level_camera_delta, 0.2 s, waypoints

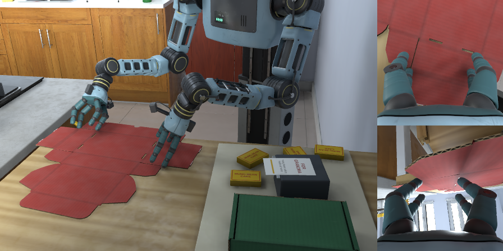R -366 588 1243, -28 64 -71, 88 -12 -46, 64, tips 18 -41 131, 19 40 131, -19 40 131, -19 -40 131. L -99 589 1061, -48 87 10, 7 -7 99, 112, tips 19 66 131, 19 -66 131, -19 -67 131, -19 66 131. Base. Camera 616, -2 44 90, 100 3 0

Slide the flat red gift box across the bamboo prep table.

R504500490500500500499t500500500m500500500r500499500 L532500544501481500500t500500500i500500500m500501500r500500500 B500500500
